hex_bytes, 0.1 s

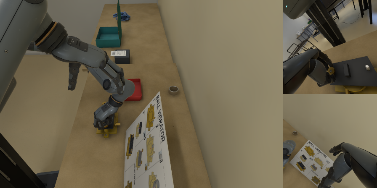R -117 304 370, 0 100 0, 99 0 12, 96, tips 17 -13 122, 29 106 123, 6 107 125, -18 107 121. L -176 711 568, 0 100 -1, 89 1 47, 23, tips 17 -25 123, 25 -66 124, 6 -64 125, -13 -40 66. Base. Camera 778, 0 68 74, 100 1 0

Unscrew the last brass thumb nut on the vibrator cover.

8008008008008008000008008008008008008008008008008008008008008008007FE7FB69CF1D8067BE7EC7FA81F7F58008197F88008067F3800800800
